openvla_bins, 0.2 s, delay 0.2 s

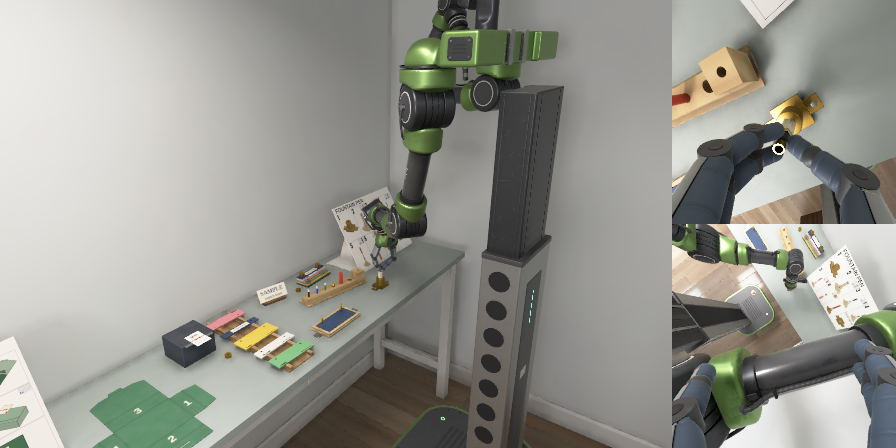R 402 -518 1638, -10 93 35, -39 -36 85, 126, tips 0 -75 146, 12 74 147, -12 74 147. L 180 167 1883, -15 94 31, 97 8 24, 2, tips 0 11 144, 12 -8 146, -12 -7 145. Base. Camera 1723, -3 -94 -35

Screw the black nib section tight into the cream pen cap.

128 128 128 128 128 128 255 128 128 128 128 128 128 128 128 128 128 128 127 130 203 156 0 128 128 128 128 128 128 128 128 128 128 128 128
